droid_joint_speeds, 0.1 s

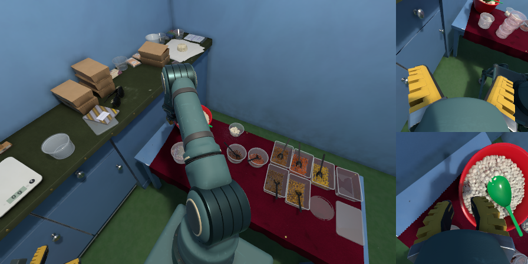R joints 39 57 -12 79 131 -12 28, 507 -630 157, 21 -33 -92, -47 -86 20, 34. L joints 48 56 32 125 41 12 34, 441 98 247, 17 -79 -59, -97 -23 2, 87. Torso joints 26. Camera 46 -67 917, 30 -55 -78, -88 -47 0

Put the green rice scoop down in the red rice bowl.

[0.00, 0.00, 0.00, 0.00, 0.00, 0.00, 0.00, 0.63, 0.00, 0.00, 0.00, 0.00, 0.00, 0.00, 0.00, 0.00, 0.000]
